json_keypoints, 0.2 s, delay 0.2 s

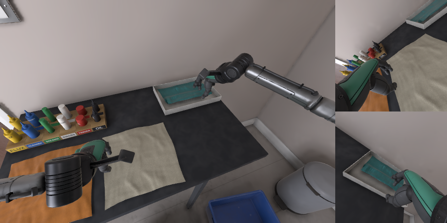R 597 -236 89, 3 7 -100, 98 18 4, 46, tips 14 32 124, 22 103 125, 4 82 125, -10 42 60, -22 40 55. L 351 134 57, 3 -5 -100, -98 -18 -2, 37, tips 15 -32 125, 21 -85 125, 4 -82 126, -10 -40 66, -21 -39 60. Base. Head -9 41. Camera 130 -13 512, 67 -11 -74, -15 -99 2
{"right": {"points": [593.4, -244.2, 209.1, 564.6, -241.8, 88.1, 629.3, -230.2, 90.8], "thumb": [13.9, 31.5, 124.2], "index": [21.6, 102.7, 125.3], "middle": [3.6, 81.9, 125.2], "ring": [-10.2, 41.6, 60.4], "little": [-21.7, 39.9, 54.6]}, "left": {"points": [347.4, 140.2, 176.7, 322.9, 128.5, 56.4, 378.6, 138.8, 57.5], "thumb": [14.7, -31.5, 124.6], "index": [21.3, -84.5, 125.4], "middle": [4.2, -81.7, 125.6], "ring": [-9.7, -40.1, 66.3], "little": [-21.5, -39.2, 59.8]}, "base": [0.0, 0.0, 0.000], "head": [-0.149, 0.721]}

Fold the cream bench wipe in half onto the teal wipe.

{"right": {"points": [546.7, -203.8, 208.3, 516.6, -202.5, 87.5, 581.4, -190.7, 89.5], "thumb": [13.9, 31.9, 124.2], "index": [21.6, 104.1, 124.6], "middle": [3.5, 81.7, 125.1], "ring": [-10.3, 41.8, 60.3], "little": [-21.3, 39.9, 54.5]}, "left": {"points": [347.4, 140.2, 176.7, 322.9, 128.5, 56.5, 378.7, 138.8, 57.5], "thumb": [14.6, -31.4, 124.6], "index": [21.4, -85.4, 125.4], "middle": [4.1, -81.9, 125.8], "ring": [-9.7, -40.1, 66.4], "little": [-21.3, -39.2, 59.8]}, "base": [-0.1, 0.0, 0.000], "head": [-0.151, 0.720]}
